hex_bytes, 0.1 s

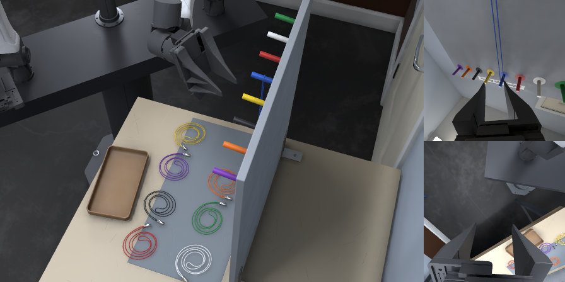R -514 1045 818, -2 100 5, 87 -1 49, 75. L 28 859 713, 68 -31 -67, 69 -4 72, 39. Camera 1262, 0 83 56, 100 0 0

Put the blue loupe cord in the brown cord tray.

8008008008008008000007E380480B7F97EC7EB7AA
